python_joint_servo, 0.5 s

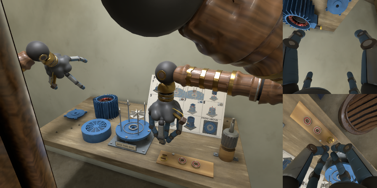R joints 60 66 -113 132 57 -90 -14, 443 -175 116, 0 0 -100, -2 100 0, 12, tips 0 -16 179, 18 0 179, 0 16 179, -18 0 179. L joints 103 45 -106 147 6 -85 3, 580 411 303, 77 27 -57, -61 54 -58, 195, tips 0 110 179, 110 0 179, 0 -110 179, -110 0 179. Torso joints 417. Base. Camera -138 -316 569, 85 35 -39, 37 -93 -2
right.servo_j([1.042, 1.159, -1.974, 2.312, 0.995, -1.577, -0.236])
right.gripper.move(0.012)
right.move_thumb(0.000, -0.016, 0.179)
right.move_index(0.018, 0.000, 0.179)
right.move_middle(0.000, 0.016, 0.179)
right.move_ring(-0.018, 0.000, 0.179)
left.servo_j([1.800, 0.777, -1.847, 2.558, 0.106, -1.475, 0.056])
left.gripper.move(0.195)
left.move_thumb(0.000, 0.110, 0.179)
left.move_index(0.110, 0.000, 0.179)
left.move_middle(0.000, -0.110, 0.179)
left.move_ring(-0.110, 0.000, 0.179)
torso.move(0.417)
base.move(0.000, 0.000, 0.000)

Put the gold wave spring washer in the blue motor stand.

right.servo_j([1.042, 1.159, -1.973, 2.315, 0.997, -1.579, -0.234])
right.gripper.move(0.000)
right.move_thumb(0.000, -0.006, 0.179)
right.move_index(0.011, 0.000, 0.179)
right.move_middle(0.000, 0.006, 0.180)
right.move_ring(-0.008, 0.000, 0.180)
